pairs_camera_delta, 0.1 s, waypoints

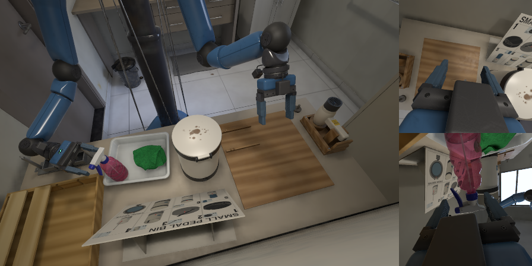R -410 108 682, 96 26 5, 19 -82 54, 85. L 239 -49 560, 16 92 36, -98 20 -8, 80. Base. Camera 1560, -5 -56 -83

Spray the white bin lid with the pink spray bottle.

R: position x=+32 y=+7 z=+2 rotation rx=-0.1 ry=-0.8 rz=-0.6 | L: position x=+0 y=+0 z=+0 rotation rx=+0.8 ry=-0.2 rz=-0.1 | base forward=+0 left=+0 turn_left=+0.0
